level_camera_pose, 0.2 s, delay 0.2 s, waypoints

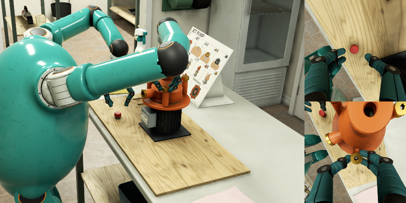R 68 583 1402, 1 98 18, 99 -4 13, 18, tips 0 -17 144, 12 17 146, -12 18 146. L -112 729 1571, -1 100 1, 100 1 -1, 46, tips 0 32 145, 12 -31 147, -12 -31 147. Base. Camera 813, 2 42 91, 100 -4 0
R517646600501598518599496513018t500500500i500500500m500500500 L472682643499600501600501499046t500500500i500500500m500500500 B500500500

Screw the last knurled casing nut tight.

R517646600502598518599501487002t500529484i500476489m500477490 L472682642500600500600500498047i500499500
